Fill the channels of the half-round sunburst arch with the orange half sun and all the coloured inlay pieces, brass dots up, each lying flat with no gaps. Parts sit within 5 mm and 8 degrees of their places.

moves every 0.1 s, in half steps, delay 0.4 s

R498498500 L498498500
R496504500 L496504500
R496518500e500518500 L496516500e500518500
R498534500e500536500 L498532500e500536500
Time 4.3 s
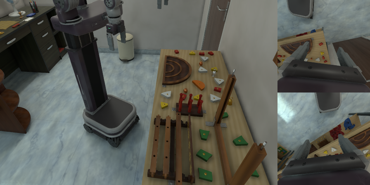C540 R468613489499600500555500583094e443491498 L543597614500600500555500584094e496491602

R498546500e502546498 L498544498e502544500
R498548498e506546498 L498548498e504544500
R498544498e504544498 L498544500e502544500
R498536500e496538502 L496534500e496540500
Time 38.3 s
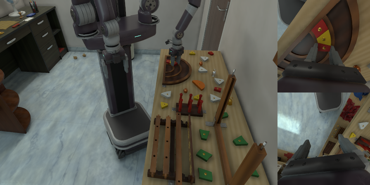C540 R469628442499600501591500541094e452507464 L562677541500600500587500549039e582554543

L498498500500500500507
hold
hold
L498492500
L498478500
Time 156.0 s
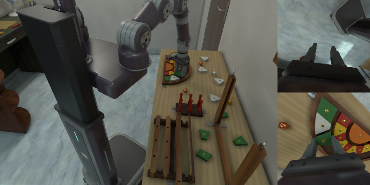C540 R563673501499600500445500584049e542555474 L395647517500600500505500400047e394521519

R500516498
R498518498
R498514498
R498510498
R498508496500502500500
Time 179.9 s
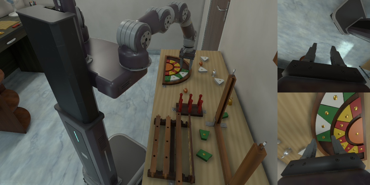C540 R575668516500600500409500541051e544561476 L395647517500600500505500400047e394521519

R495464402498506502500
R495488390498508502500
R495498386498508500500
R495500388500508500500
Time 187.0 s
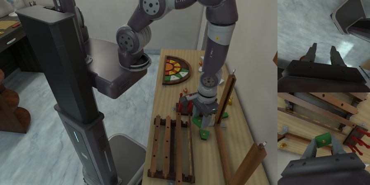C540 R557648383500600500469500595049e552521386 L395647517500600501505501400047e394521519

R463500602502538500500e505504596
R459500598502538500500e497504600
R445500590504538500500e489506600
R427500575504534500500e481510594
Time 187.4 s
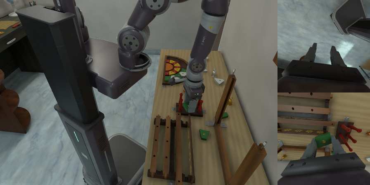C540 R552648402499600499495501600049e554521400 L395647517500600500505500400047e394521519

R429500574502526500500e469510602
R453500586e453504610
R481500600e445496600
R501500606e449492580
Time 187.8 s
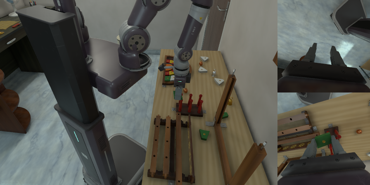C540 R539648424499600499526501597049e552522428 L395647517500600500505500400047e394521519

R511500604e460494566
R517500604
R517504604
R517514600
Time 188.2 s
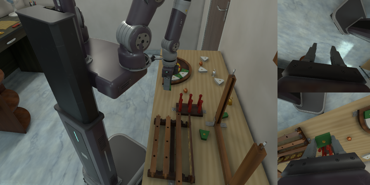C540 R534648441500600498531502595049e543522446 L395647517500600500505500400047e394521519

R515536582
R512564556502500500500
R508570532
R504558512
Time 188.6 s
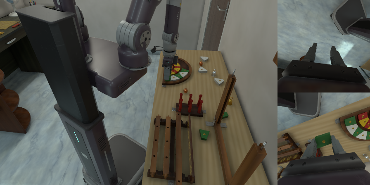C540 R537650467499600499531502595049e534523462 L395647517500600500505500400047e394521519

R502536502
R500514498
hold
hold
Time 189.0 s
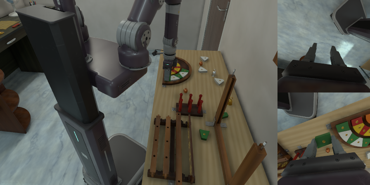C540 R539663475499600498531502595049e535536470 L395647517500600500505500400047e394521519

hold
hold
hold
R502500496
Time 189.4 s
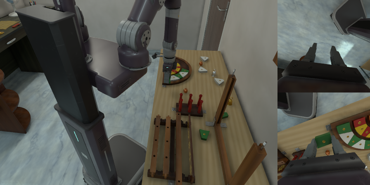C540 R539665475500600499531501595049e535538470 L395647517500600500505500400047e393521519

R502500494
R500498496
hold
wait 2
B505503500
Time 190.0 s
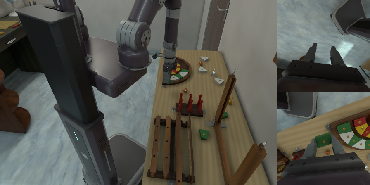C540 R539665474499600499531501595049e536538469 L395647517500600500505500400047e394521519

B513507500
B523512500
B532517501
B540521501
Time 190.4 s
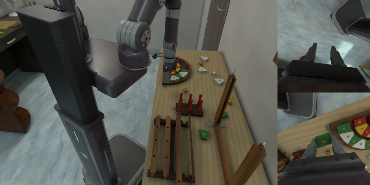C540 R539665475499600499531501595049e536538470 L395647517500600501505501400047e394521520

B546524501
B551527501
B555530501
B558531501
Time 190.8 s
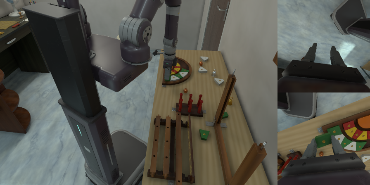C540 R542665490500600499531501595049e538538485 L397647532500600501505501400047e396521535

B559531501
B558531502
B556530502
B553528501
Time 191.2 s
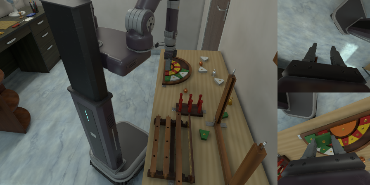C540 R546665517499600499531501595049e542538512 L401647559500600500506500400047e400521561

B547525501
B540521501
B533517501
B525513500
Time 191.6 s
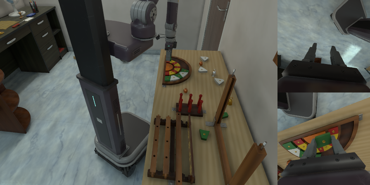C540 R549665542499600499530501595049e545538534 L405647583500600500506500400047e403521582

B516508500
hold
hold
hold
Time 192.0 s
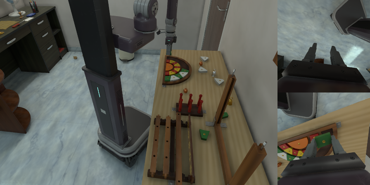C540 R552665562499600499530501595049e549538557 L408647603500600500506500400047e406521605

hold
hold
hold
hold
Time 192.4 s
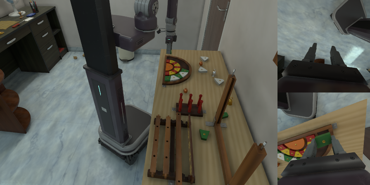C540 R552665563500600499530501595049e549538559 L408647604500600500506500400047e406521607

hold
hold
R506518494
R512538494500502500500
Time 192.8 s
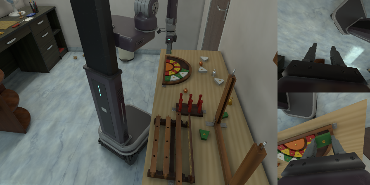C540 R553665564499600499530501595049e549538559 L408647605500600500506500400047e406521607

R510538494
R506526496
R502512498
R500502498502500500500
